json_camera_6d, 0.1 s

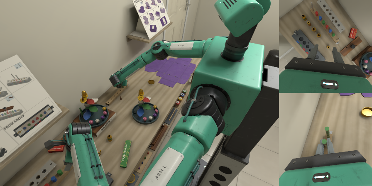R -138 -78 1440, 15 5 99, 98 14 -16, 12. L -306 293 748, -42 72 55, -19 -67 72, 51. Base. Camera 975, 0 -74 -67
{"right": {"position": [-0.138, -0.078, 1.440], "rotation": [0.144, -0.989, 0.033, 0.978, 0.137, -0.155], "gripper": 0.012}, "left": {"position": [-0.306, 0.293, 0.748], "rotation": [-0.888, -0.196, -0.417, -0.191, -0.666, 0.721], "gripper": 0.051}, "base": [0.000, 0.000, 0.000]}

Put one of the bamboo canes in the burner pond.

{"right": {"position": [-0.138, -0.080, 1.438], "rotation": [0.145, -0.989, 0.032, 0.978, 0.139, -0.155], "gripper": 0.009}, "left": {"position": [-0.306, 0.293, 0.748], "rotation": [-0.888, -0.196, -0.417, -0.191, -0.666, 0.721], "gripper": 0.051}, "base": [0.000, 0.000, 0.000]}
